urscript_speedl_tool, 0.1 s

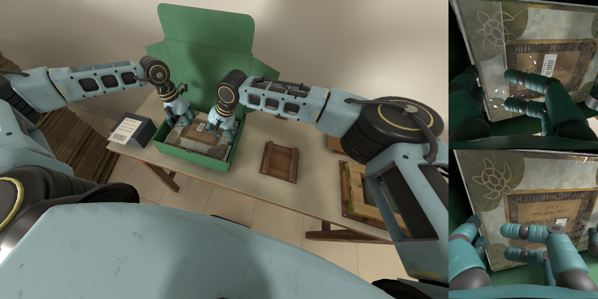R -31 464 342, -24 97 8, -92 -25 31, 31, tips 19 -65 129, 19 -17 103, -19 -17 103, -19 -65 129. L -140 464 378, 24 97 -8, 92 -25 -30, 35, tips 19 -16 115, 19 -67 128, -19 -67 128, -19 -17 103. Base. Camera 542, 0 87 50, 100 0 0

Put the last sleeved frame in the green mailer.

speedl(in_tool([0.007, -0.029, 0.032, 0.63, 0.03, 0.01]), a=5) # right
rq_move(201) # right
set_thumb([0.000, 0.000, 0.000]) # right
set_index([0.000, 0.000, 0.000]) # right
set_middle([0.000, 0.000, 0.000]) # right
set_ring([0.000, 0.000, 0.000]) # right
speedl(in_tool([0.008, -0.049, 0.022, 0.58, 0.06, 0.00]), a=5) # left
rq_move(197) # left
set_thumb([0.000, 0.000, 0.000]) # left
set_index([0.000, 0.000, 0.000]) # left
set_middle([0.000, 0.000, 0.000]) # left
set_ring([0.000, 0.000, 0.000]) # left
set_base([0.000, 0.000, 0.00])
